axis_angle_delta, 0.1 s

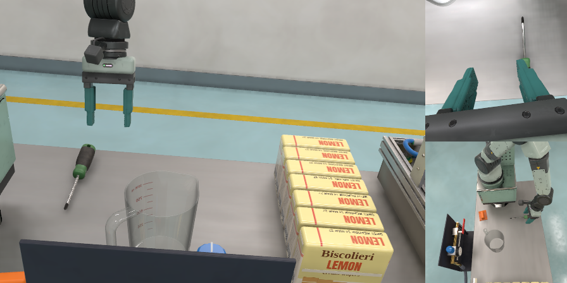R 266 180 153, 3 -30 -95, -100 -7 0, 60. Camera 436 -621 617, 4 85 -53, 100 1 9

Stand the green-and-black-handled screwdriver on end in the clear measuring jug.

position: -2.9 2.6 -3.1; rotation: -0.57 0.17 -0.80 1.9
